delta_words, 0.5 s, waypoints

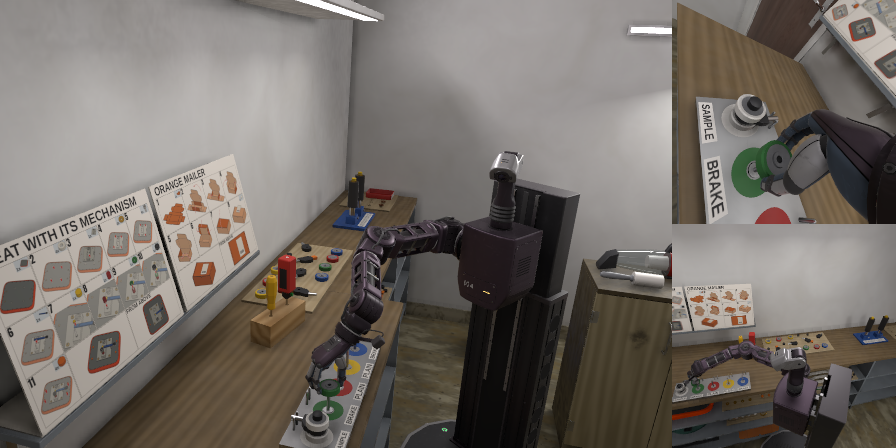R 11 731 1016, 1 100 -1, -91 0 -42, 42, tips 13 6 105, 19 61 106, 5 61 105, -9 36 47, -18 35 43. Base. Camera 817, 1 32 95, 100 -4 0

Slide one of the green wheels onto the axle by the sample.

R down 10 tipaway 0 close 14t501525497i500488497m500488496r500500500l501499501 B500500500
